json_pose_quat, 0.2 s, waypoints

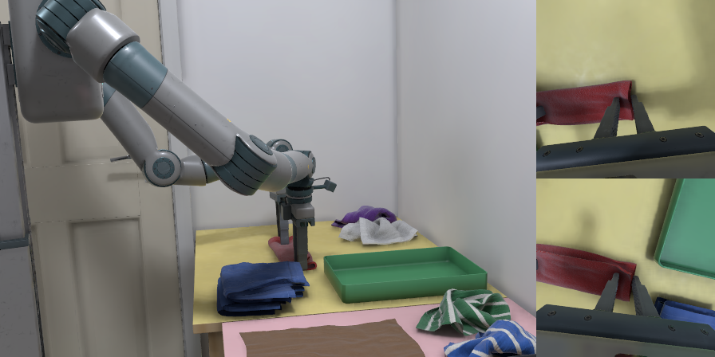R 581 -99 780, 2 9 -100, -17 -98 -9, 29. L 621 123 780, -2 -9 -100, 18 98 -10, 26. Base. Camera 7 -1509 1267, 33 93 -17, 94 -34 -5
{"right": {"position": [0.581, -0.099, 0.780], "rotation": [0.047, -0.995, 0.086, -0.005], "gripper": 0.029}, "left": {"position": [0.621, 0.123, 0.780], "rotation": [0.006, -0.089, -0.995, 0.047], "gripper": 0.026}, "base": [0.000, 0.000, 0.000]}

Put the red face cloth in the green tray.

{"right": {"position": [0.583, -0.096, 0.777], "rotation": [0.044, -0.995, 0.086, -0.003], "gripper": 0.020}, "left": {"position": [0.621, 0.120, 0.777], "rotation": [0.005, -0.089, -0.995, 0.043], "gripper": 0.022}}
